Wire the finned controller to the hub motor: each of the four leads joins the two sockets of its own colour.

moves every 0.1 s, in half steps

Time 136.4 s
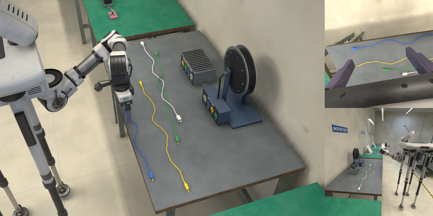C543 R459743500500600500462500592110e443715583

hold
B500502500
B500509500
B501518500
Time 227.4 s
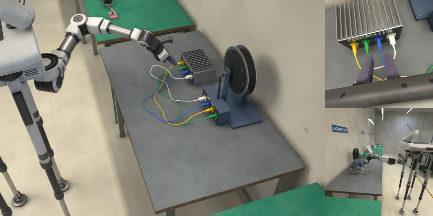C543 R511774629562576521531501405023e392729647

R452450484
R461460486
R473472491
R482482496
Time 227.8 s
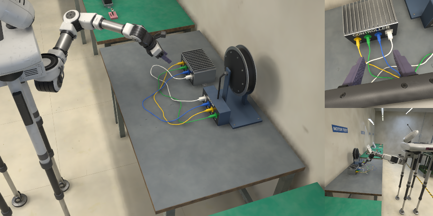C543 R504766626562576521531501405059e384724648

R492492497
hold
hold
R500500500
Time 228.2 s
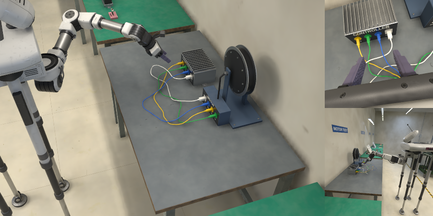C543 R503766626561576521531501405059e384723648

hold
hold
hold
hold
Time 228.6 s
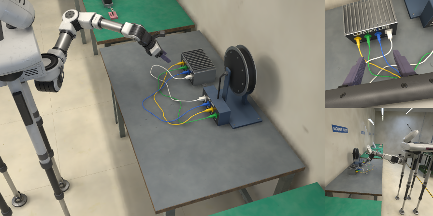C543 R503766626561576521531501405059e384723647

done
